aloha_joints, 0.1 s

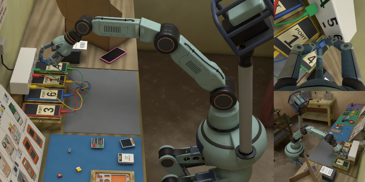R joints 10 30 51 12 45 45, 776 -100 117, 65 0 -76, 38 -87 32, 16, tips 0 -11 145, 24 13 146, -8 5 145. Torso joints 20. Base. Camera 556 1529 1227, -9 -79 -61, -99 5 9
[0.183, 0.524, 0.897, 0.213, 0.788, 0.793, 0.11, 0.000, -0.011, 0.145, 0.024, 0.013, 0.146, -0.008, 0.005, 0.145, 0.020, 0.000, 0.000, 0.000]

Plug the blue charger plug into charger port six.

[0.183, 0.543, 0.863, 0.210, 0.804, 0.796, 0.01, 0.000, -0.005, 0.142, 0.016, 0.009, 0.143, 0.001, 0.000, 0.140, 0.020, 0.000, 0.000, 0.000]
